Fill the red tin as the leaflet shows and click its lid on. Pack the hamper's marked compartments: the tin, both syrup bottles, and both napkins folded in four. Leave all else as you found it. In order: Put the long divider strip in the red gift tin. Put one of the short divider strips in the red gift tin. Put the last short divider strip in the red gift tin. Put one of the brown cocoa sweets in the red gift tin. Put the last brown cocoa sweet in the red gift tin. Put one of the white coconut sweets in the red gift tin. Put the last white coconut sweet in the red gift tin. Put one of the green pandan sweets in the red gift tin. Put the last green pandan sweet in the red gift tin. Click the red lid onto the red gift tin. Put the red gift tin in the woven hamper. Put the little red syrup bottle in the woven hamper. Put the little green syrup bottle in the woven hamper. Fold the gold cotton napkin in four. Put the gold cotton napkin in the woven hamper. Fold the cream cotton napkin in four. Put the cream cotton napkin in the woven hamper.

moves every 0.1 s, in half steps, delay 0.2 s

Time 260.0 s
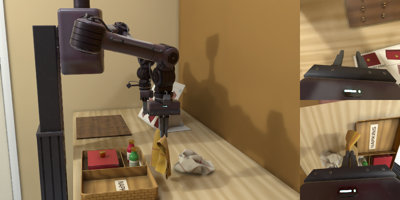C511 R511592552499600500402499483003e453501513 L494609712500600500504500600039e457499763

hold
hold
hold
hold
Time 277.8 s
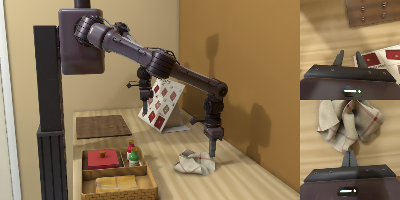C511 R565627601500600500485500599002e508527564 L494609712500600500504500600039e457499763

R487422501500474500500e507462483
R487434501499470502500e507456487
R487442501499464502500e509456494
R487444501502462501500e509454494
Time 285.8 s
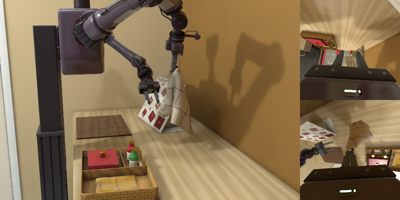C511 R526540643491594533509534406002e499465551 L505592698522561424596499527039e430503772

hold
hold
hold
hold
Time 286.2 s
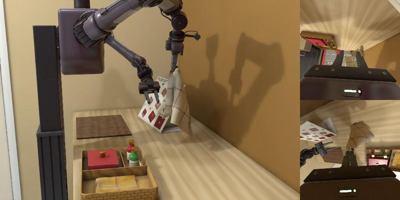C511 R526540643491594533509534406002e499465551 L505592698522561424596499527039e430503772

hold
hold
hold
hold
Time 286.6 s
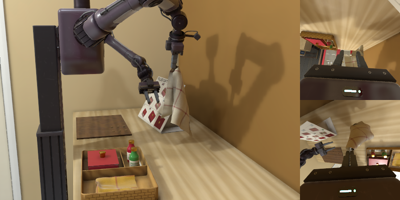C511 R526540643491594533509534406002e499465551 L505592698522561424596499527039e430503772

hold
hold
hold
hold
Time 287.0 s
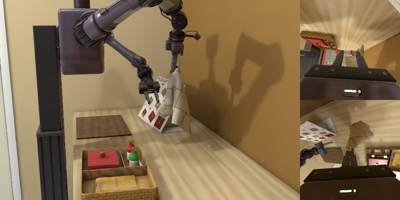C511 R526540643491594533509534406002e499465551 L505592698522561424596499527039e430503772

hold
hold
hold
hold
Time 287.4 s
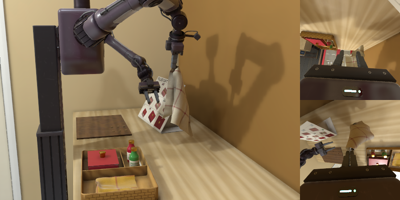C511 R526540643491594533509534406002e499465551 L505592698522561424596499527039e430503772

hold
hold
hold
hold
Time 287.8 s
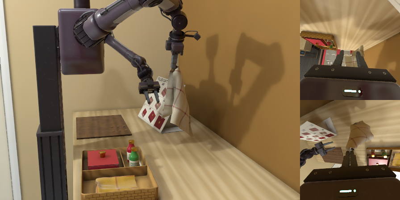C511 R526540643491594533509534406002e499465551 L505592698522561424596499527039e430503772

hold
hold
hold
hold
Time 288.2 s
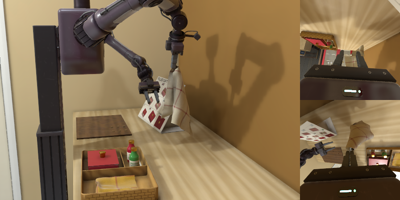C511 R526540643491594533509534406002e499465551 L505592698522561424596499527039e430503772

hold
hold
hold
hold
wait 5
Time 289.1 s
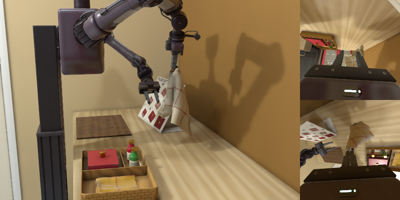C511 R526540643491594533509534406002e499465551 L505592698522561424596499527039e430503772

hold
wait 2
R498498499500504500500 L497500490498496499500
R498498499500510500500 L497500483497490498500
R497500498500518500500 L497500476495486497500
